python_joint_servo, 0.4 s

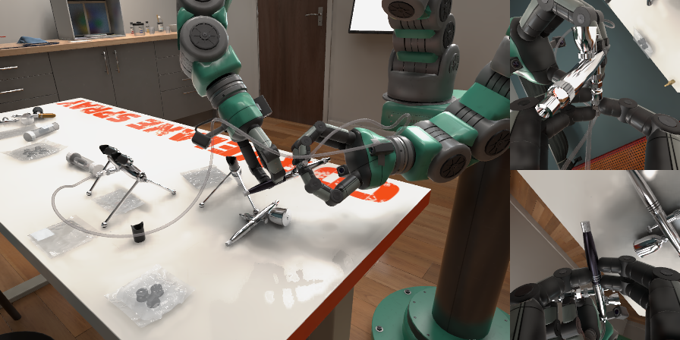R joints 10 18 10 16 25 25 96, 697 -265 97, 7 61 -79, -63 -58 -51, 5, tips 0 -11 128, 12 10 130, -12 12 132. L joints -37 19 13 30 -23 -29 -55, 705 -230 138, 80 -60 6, 44 50 -75, 3, tips 0 12 128, 12 -10 130, -12 -6 130. Camera 1137 4 345, -75 -53 -40, -57 82 -3
right.servo_j([0.179, 0.310, 0.177, 0.280, 0.430, 0.441, 1.676])
right.gripper.move(0.005)
right.move_thumb(0.000, -0.011, 0.128)
right.move_index(0.012, 0.010, 0.130)
right.move_middle(-0.012, 0.012, 0.132)
left.servo_j([-0.646, 0.323, 0.235, 0.529, -0.399, -0.509, -0.959])
left.gripper.move(0.003)
left.move_thumb(0.000, 0.012, 0.128)
left.move_index(0.012, -0.010, 0.130)
left.move_middle(-0.012, -0.006, 0.130)

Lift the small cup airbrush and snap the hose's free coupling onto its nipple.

right.servo_j([0.180, 0.311, 0.177, 0.279, 0.429, 0.441, 1.675])
right.gripper.move(0.000)
right.move_thumb(0.000, 0.006, 0.116)
right.move_index(0.012, -0.005, 0.120)
right.move_middle(-0.012, -0.005, 0.122)
left.servo_j([-0.644, 0.322, 0.235, 0.529, -0.399, -0.509, -0.959])
left.gripper.move(0.005)
left.move_thumb(0.000, 0.013, 0.128)
left.move_index(0.012, -0.011, 0.131)
left.move_middle(-0.012, -0.007, 0.130)
